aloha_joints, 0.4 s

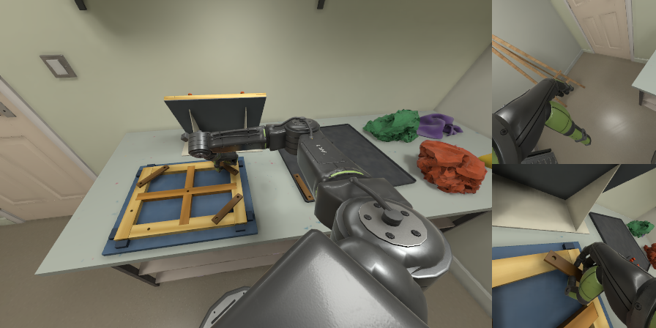R joints 76 40 -88 95 50 -108 127, 513 -279 48, 0 0 -100, 25 -97 0, 10, tips 18 29 107, 18 64 108, 6 45 63, -10 42 56, -22 42 51. L joints 34 115 10 112 99 -100 52, 299 450 421, 0 0 -100, -82 -57 0, 96, tips 15 12 123, 21 -106 124, 4 -106 125, -13 -107 122, -28 -104 102. Torso joints 376. Base. Head -38 45. Camera 85 -49 548, 55 -44 -71, -62 -78 0
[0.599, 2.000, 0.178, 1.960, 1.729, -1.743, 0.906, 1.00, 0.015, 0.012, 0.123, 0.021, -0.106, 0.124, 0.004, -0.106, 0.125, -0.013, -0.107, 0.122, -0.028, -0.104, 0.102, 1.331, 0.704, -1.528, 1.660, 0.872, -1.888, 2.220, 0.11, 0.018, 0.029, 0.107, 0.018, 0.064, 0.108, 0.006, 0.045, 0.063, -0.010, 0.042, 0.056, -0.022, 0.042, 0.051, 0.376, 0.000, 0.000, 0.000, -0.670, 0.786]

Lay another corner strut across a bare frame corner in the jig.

[0.599, 2.000, 0.178, 1.959, 1.729, -1.743, 0.906, 1.00, 0.015, 0.012, 0.123, 0.021, -0.106, 0.124, 0.004, -0.106, 0.125, -0.013, -0.107, 0.122, -0.028, -0.104, 0.102, 1.327, 0.704, -1.535, 1.654, 0.865, -1.881, 2.209, 0.00, 0.018, 0.033, 0.105, 0.019, 0.058, 0.106, 0.006, 0.045, 0.063, -0.011, 0.042, 0.057, -0.021, 0.041, 0.051, 0.376, 0.000, 0.000, 0.000, -0.669, 0.786]
